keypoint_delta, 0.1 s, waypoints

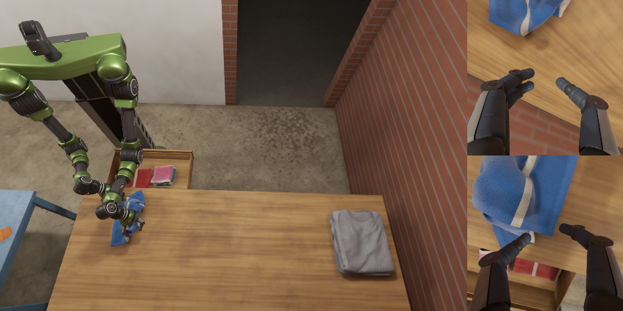R -684 1425 428, 7 98 -17, -94 1 -33, 64, tips 0 -31 146, 12 30 147, -12 71 147. L -522 1364 244, 1 92 -39, 87 19 46, 34, tips 0 26 146, 12 -25 146, -12 -25 147. Base. Camera 2293, 0 89 46, 100 0 0

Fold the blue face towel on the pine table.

R495505484478503488494501528t500505500i500495500m500487500 L472495478507503512493509520t500500500i500499501m500500500 B500499500
